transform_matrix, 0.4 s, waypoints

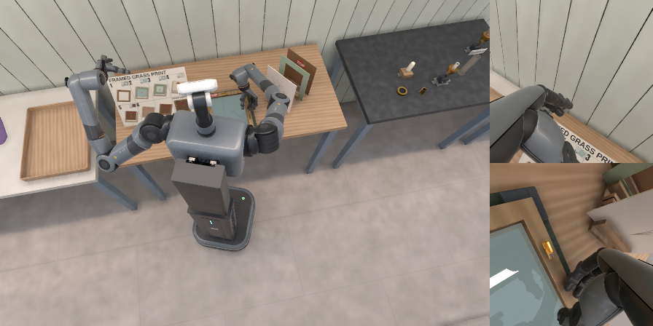R 518 -71 47, -58 13 -80, 43 -79 -44, 24, tips 17 26 123, 25 67 125, 6 67 125, -14 67 121. L 352 489 470, 63 -40 -66, -41 -90 14, 96, tips 17 13 122, 29 -106 123, 6 -107 125, -18 -107 121. Base. Camera -449 -226 1529, 38 6 -92, 17 -99 0
right matrix: 0.690 0.433 -0.580 0.518 0.604 -0.786 0.133 -0.071 -0.398 -0.442 -0.804 0.047; gripper: 0.024; thumb: 0.017 0.026 0.123; index: 0.025 0.067 0.125; middle: 0.006 0.067 0.125; ring: -0.014 0.067 0.121
left matrix: 0.654 -0.415 0.633 0.352 -0.186 -0.899 -0.397 0.489 0.733 0.142 -0.665 0.470; gripper: 0.096; thumb: 0.017 0.013 0.122; index: 0.029 -0.106 0.123; middle: 0.006 -0.107 0.125; ring: -0.018 -0.107 0.121
base: 0.000 0.000 0.000

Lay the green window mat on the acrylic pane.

right matrix: 0.708 0.632 -0.316 0.478 0.704 -0.596 0.386 -0.208 0.056 -0.496 -0.867 0.074; gripper: 0.030; thumb: 0.017 0.023 0.123; index: 0.025 0.070 0.125; middle: 0.006 0.070 0.125; ring: -0.014 0.070 0.121
